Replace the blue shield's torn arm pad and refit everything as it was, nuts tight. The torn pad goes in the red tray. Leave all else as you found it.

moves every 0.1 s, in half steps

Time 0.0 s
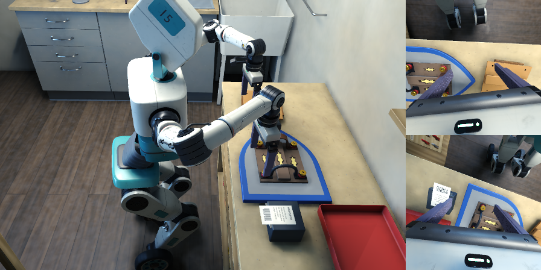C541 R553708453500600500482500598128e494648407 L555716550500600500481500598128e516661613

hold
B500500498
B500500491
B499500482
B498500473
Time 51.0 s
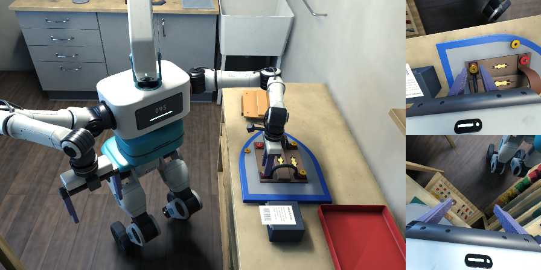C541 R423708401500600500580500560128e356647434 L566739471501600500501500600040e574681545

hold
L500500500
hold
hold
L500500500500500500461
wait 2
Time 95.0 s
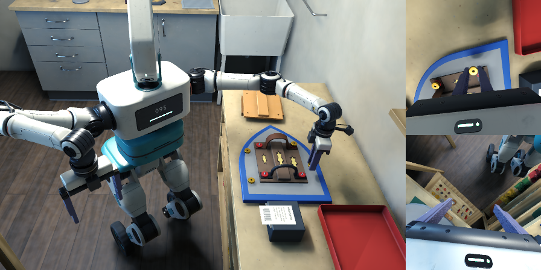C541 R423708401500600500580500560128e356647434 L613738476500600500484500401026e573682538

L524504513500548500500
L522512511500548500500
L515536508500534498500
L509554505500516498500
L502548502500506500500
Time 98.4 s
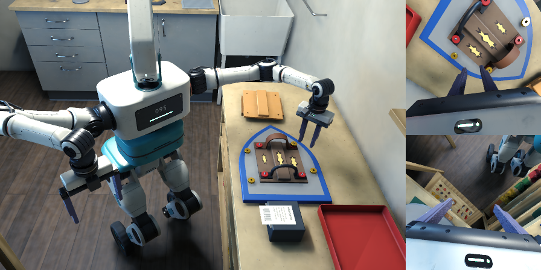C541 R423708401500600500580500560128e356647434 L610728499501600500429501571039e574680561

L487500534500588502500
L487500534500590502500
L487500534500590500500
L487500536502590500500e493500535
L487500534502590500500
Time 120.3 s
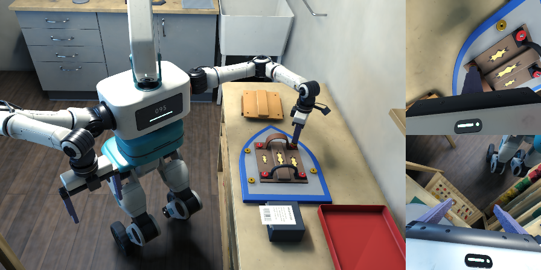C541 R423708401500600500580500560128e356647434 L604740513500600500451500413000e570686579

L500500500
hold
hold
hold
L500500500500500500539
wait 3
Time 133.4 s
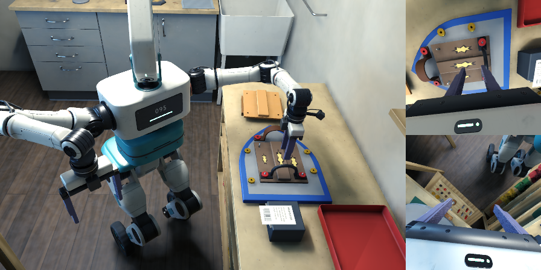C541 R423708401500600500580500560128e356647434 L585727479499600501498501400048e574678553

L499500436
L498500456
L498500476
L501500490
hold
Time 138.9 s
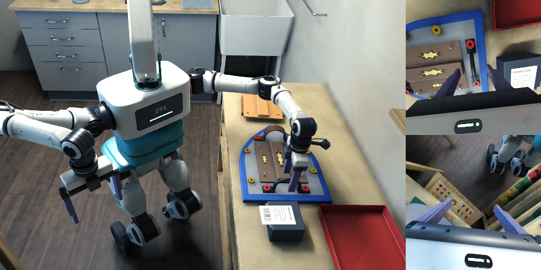C541 R423708401500600500580500560128e356647434 L585738455500600500499500400080e570681528

hold
hold
L500494500
L500480500
L499466506500508500500
L498454516500522500500
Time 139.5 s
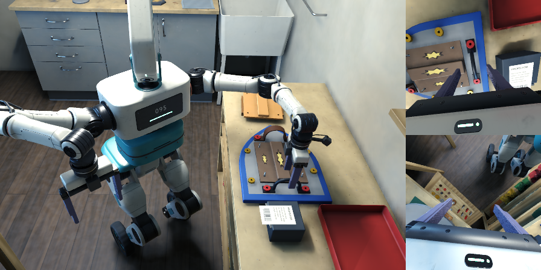C541 R423708401500600500580500560128e356647434 L585732456500600500494500400080e570679528

L501460534500540500500e507478531
L502478552500562500500
L501494564500576500500
L502500568500582500500
L502500570502584500500
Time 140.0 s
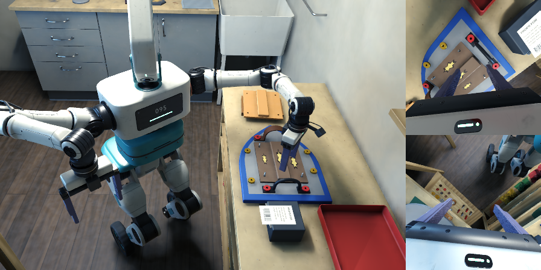C541 R423708401500600500580500560128e356647434 L585728471501600499434500425080e573677542

L502500570502584500500
L502500568502584502500
L502500566502582502500
L501508559500572502500
L501520546500556502500
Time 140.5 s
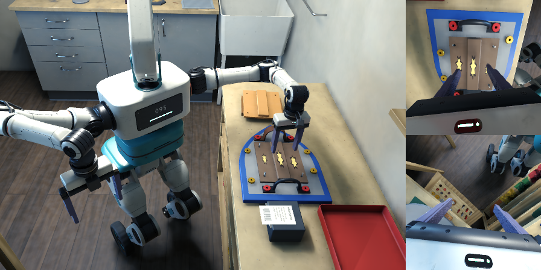C541 R423708401500600500580500560128e356647434 L585729489500600499401500488080e574681560

L500528530502538500500
L500530514502518500500
L501524504
hold
L500502500500500500500
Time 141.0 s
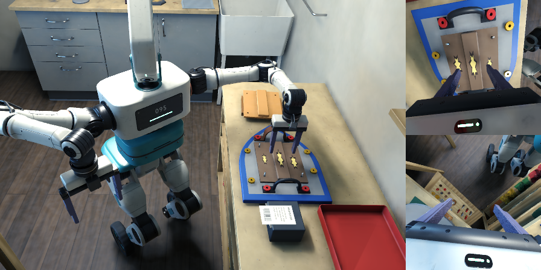C541 R423708401500600500580500560128e356647434 L585735492500600500400500501080e574684564

hold
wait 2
L500512500
L500528500
L500544500
L500550498e499508508
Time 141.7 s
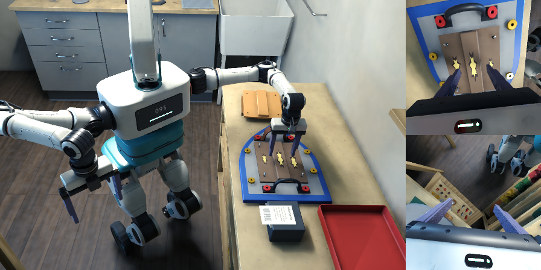C541 R423708401500600500580500560128e356647434 L585740492500600500400500501080e574685565

L500544498498502500500
L500530500
L500518500500500500500
L500506500
hold
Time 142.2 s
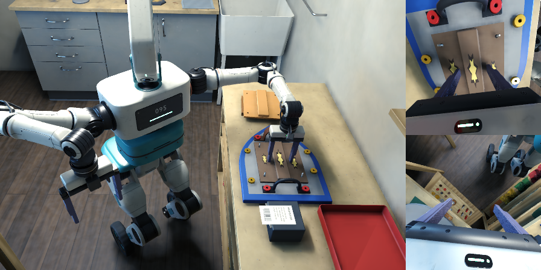C541 R423708401500600500580500560128e356647434 L585748492500600500400500502080e574687566

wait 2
L500500500500500500460
L500500500500500500460
L500500500500500500460
hold
L500500500500500500460
L500500500500500500460
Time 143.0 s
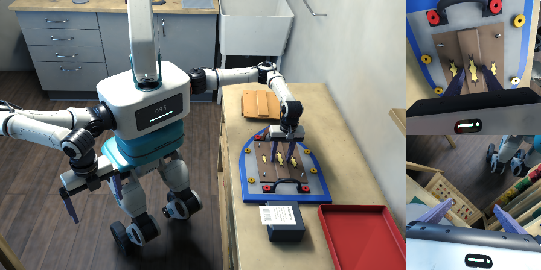C541 R423708401500600500580500560128e356647434 L585748492500600500400500502053e574687566

L500500500500500500490
L500500500500500500490
L500492500500500500490
L500480500
L500466500
L500452500
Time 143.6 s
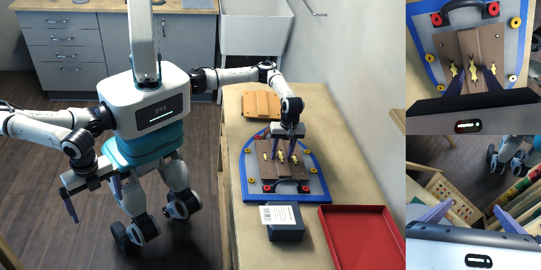C541 R423708401500600500580500560128e356647434 L585744492500600500400500502053e574686566

L500438502
L503424506500498502500
L514434528500492500500
L531466562500486500500
L545490586500480500500
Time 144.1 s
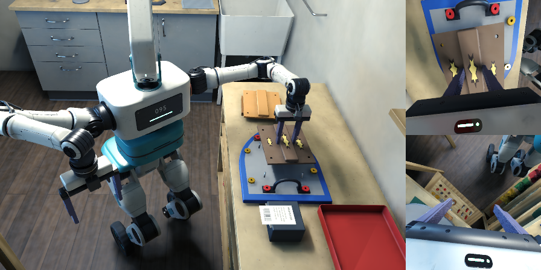C541 R423708401500600500580500560128e356647434 L590728502500600499400500494053e573682570

L550498594500478500500
L548500594502478500500
L548500592502478500500
L548500592502478500500
L548500594500478500500
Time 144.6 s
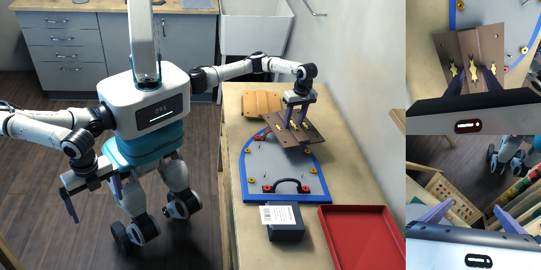C541 R423708401500600500580500560128e356647434 L603728528499600500404499473053e567686587

L548500594500478500500
L548500592502478500500
L548500592502478500500
L548500592502478498500
L548500590502480498500
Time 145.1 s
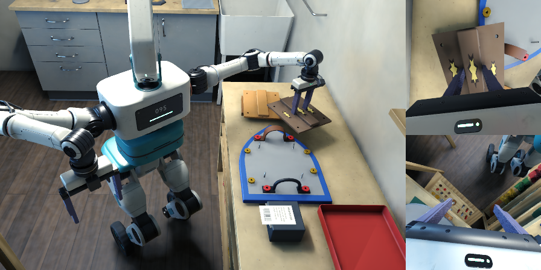C541 R423708401500600500580500560128e356647434 L616728554500600500412500453053e562688596

L544500582502482500500
L536500567500484500500
L525500545500488498500
L514500524502494498500
L505498509
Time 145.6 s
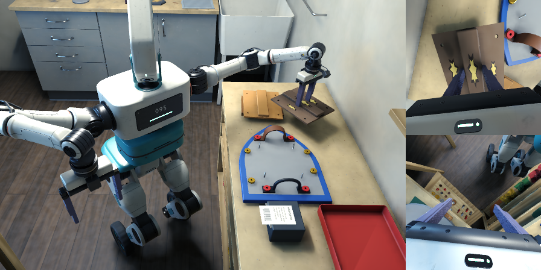C541 R423708401500600500580500560128e356647434 L623728567500600500417499444053e561688598

hold
hold
hold
hold
B502500497
B508500488
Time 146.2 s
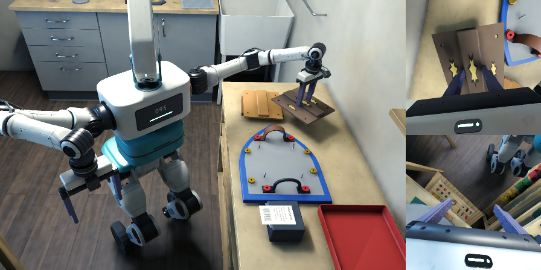C541 R423708401500600500580500560128e356647434 L624728567500600500417500444053e561688598

B518500475
R500502498 L501500496 B527499462
L501500494 B534498450
L499500496 B540498441
R498500498 B546498434
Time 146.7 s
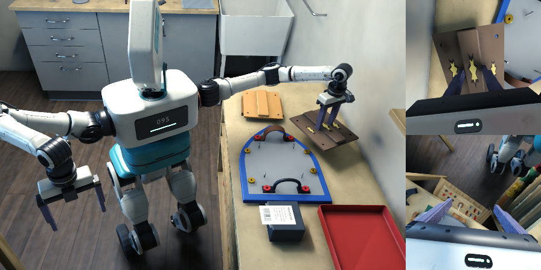C541 R410708392500600500590500544128e350648436 L637728517500600500408500460053e579688564

L500500498 B549497429
B550496427
B550496427
L500498500 B548497430
B544497436
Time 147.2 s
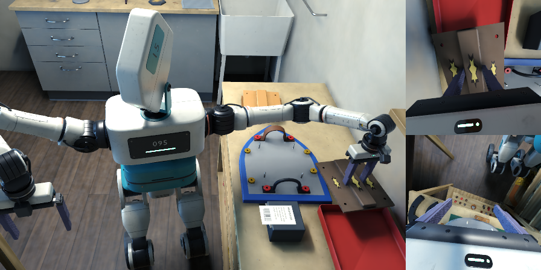C541 R387708381500600500598500518128e342648440 L640728439500600500401500487053e597688501

B539498443
L501498504 B532498452
B524499464
B516500477
R502500502 L501498504 B507500489
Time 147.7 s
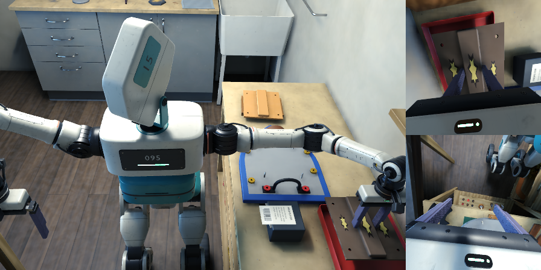C541 R374708378500600500600500503128e338648444 L633728400500600501400500502053e600688462

L501500506
L501498504
R500498500
hold
hold
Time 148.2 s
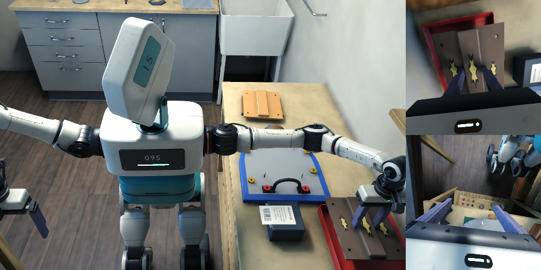C541 R374708379500600500600500503128e338647444 L633728400500600500400500501053e599688461

hold
L507508493
L516520486
L527534478
L534542473
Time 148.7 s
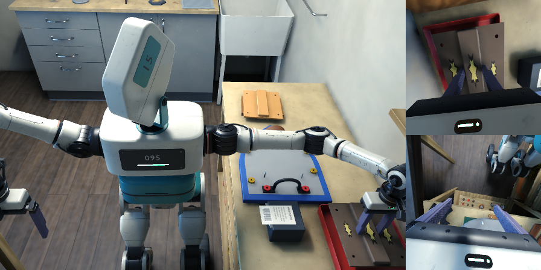C541 R374708379500600500600500503128e338647444 L638734397499600500400499502053e599688458

L529536476
L520524483
L511510490
L504502497
hold
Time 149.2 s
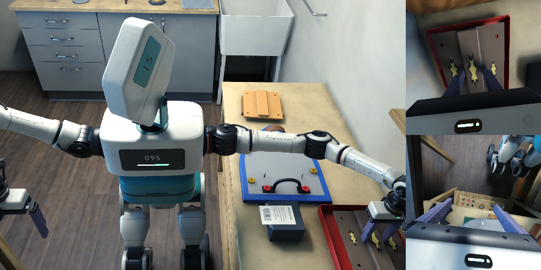C541 R374708379500600500600500503128e338647444 L641738393500600500400500502053e599688453

hold
hold
L501504508
L502514514
L502530516500498500500
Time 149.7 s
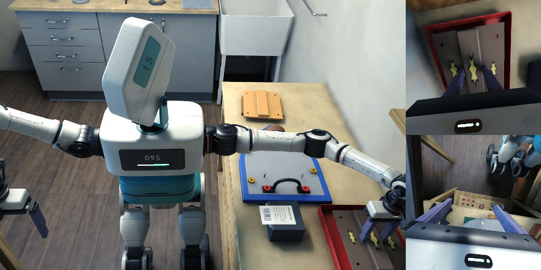C541 R374708379500600500600500503128e338647444 L642741395500600500400500501053e599688455

L500542514
L501544508
L500542502
L500532500
L500520500
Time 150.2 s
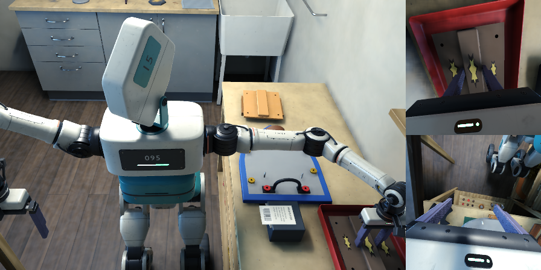C541 R374708379500600500600500503128e338647444 L642751397500600500400500501053e599690458

L500508500
L500502500
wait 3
L500500500500500500540
L500500500500500500540
L500500500500500500540
L500500500500500500540
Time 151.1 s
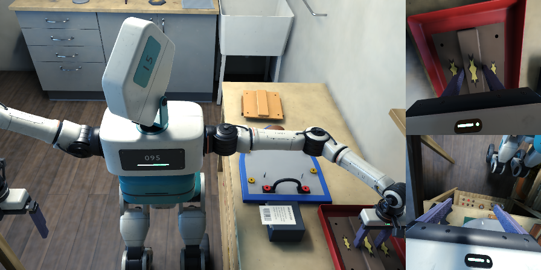C541 R374708379500600500600500503128e338647444 L642752397500600500400500501070e599690459

L500500500500500500526
hold
L500492500
L500478500
L500454498
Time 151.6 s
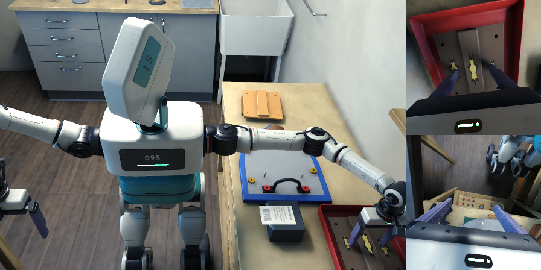C541 R374708379500600500600500503128e338647444 L642750397500600500400500501096e599689459

L498428500
L496412501500502500500
L488404500500508500500
L463422495500524500500
L428456492502546500500
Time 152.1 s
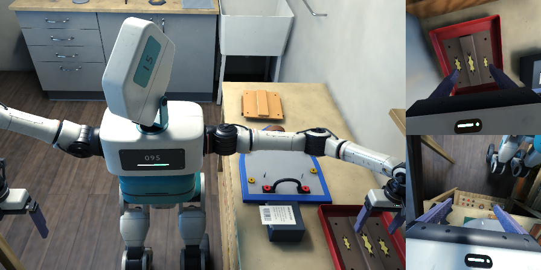C541 R374708379500600500600500503128e338647444 L638728396500600499400500510096e599687455

L406482492502562500500
L396496491502568502500
L393502489500568502500
L393502489500568502500
L402502490500564502500
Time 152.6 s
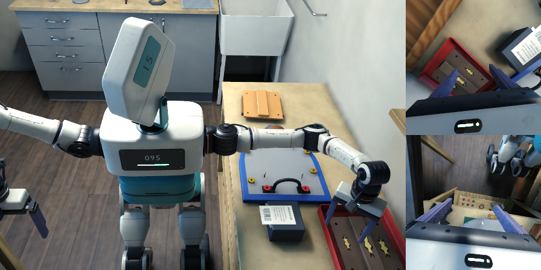C541 R374708379500600500600500503128e338647444 L613725393501600499421501561096e599688462

L414502490500554502500
L432502494501542504500
L455502496503528504500
L475502498502516502500
hold
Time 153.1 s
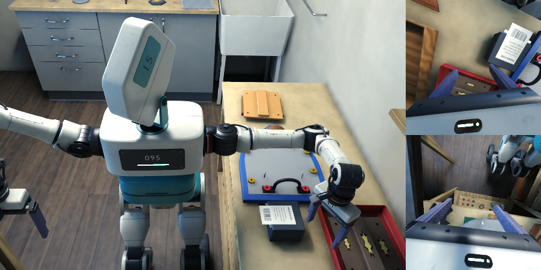C541 R374708379500600500600500503128e338647444 L595725392501600500452500588096e599688460

hold
hold
hold
hold
B496500504
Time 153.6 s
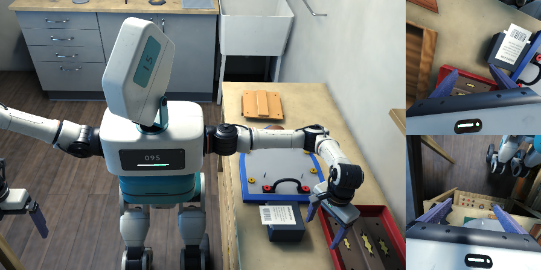C541 R374708379500600500600500503128e338647444 L595725392500600500452500588096e599688460

B486500516
B472499531
R503498504 L503498506 B458498545
R502498502 L501498506 B448498556
B443497563
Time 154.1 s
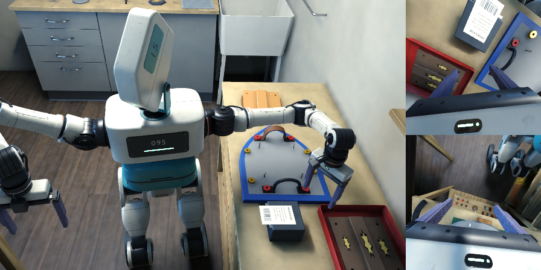C541 R388708386500600500598500519128e341647445 L603725434500600500439500579096e598688496

L500500502 B443497564
B446497560
B453497551
B464498540
L499500496500500500500 B478499525
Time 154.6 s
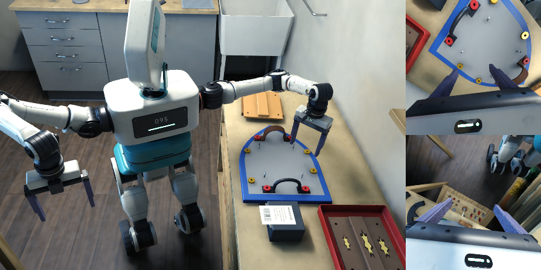C541 R402707399500600500593500537128e346647448 L605725486500600500425500566096e586688552

R499502496 B492500511
R498502498 L499502494 B499500508
B499500518
R500500500 L500500502 B496500532
R502498502 B493500545
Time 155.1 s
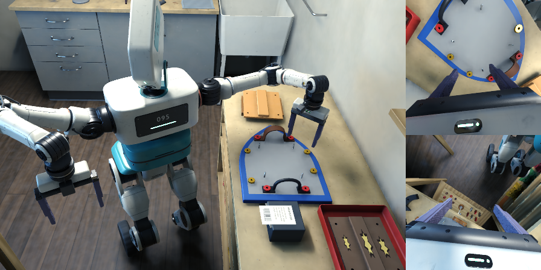C541 R411708397500600500589500545128e349647443 L605725503500600500420500559096e581688564

B490500556
R502500500 L500500502 B489499564
B489499569
L500500502 B488499572
B488500573
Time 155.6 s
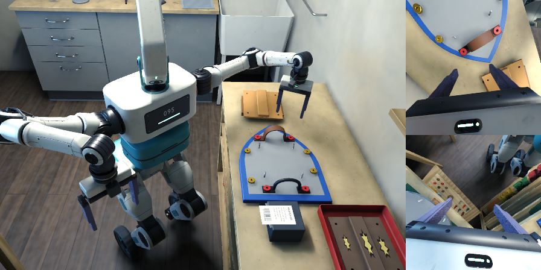C541 R440708396500600500575500566128e368647425 L601726548500600500407500537096e563688600

B489500571
B490499567
B490499561
B491499553
L500500498 B493500542
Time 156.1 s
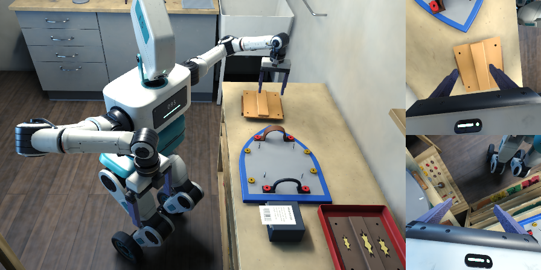C541 R466707402500600500557500582128e391647412 L586725587500600500401500514096e536688630

B496500530
L502500498 B498500517
R498500498 L502500498
hold
hold
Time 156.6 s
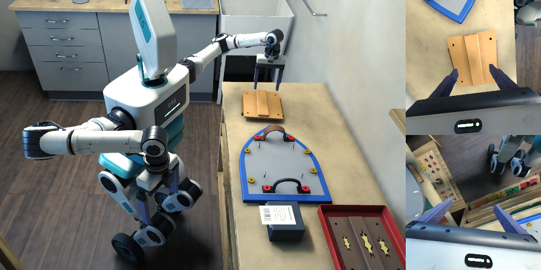C541 R471708403500600500553500585128e396647410 L583725593500600500400500510096e529688636

L500500500
hold
hold
L498514500
L498530502
L496550503
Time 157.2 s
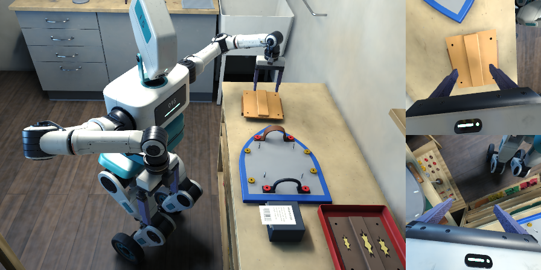C541 R471708403500600500553500585128e396647410 L583728593500600500400500510096e528688637

L494566503
L494570503500498500500
L496562503
L498548500
L500534500
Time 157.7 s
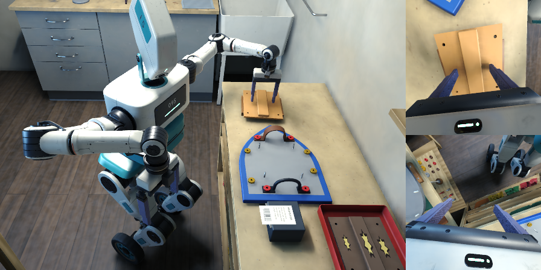C541 R471707404500600500553500585128e396647410 L582746594500600500400500509096e523689640

L500516500
hold
L500500500
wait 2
L500500500500500500460
L500500500500500500460
L500500500500500500460
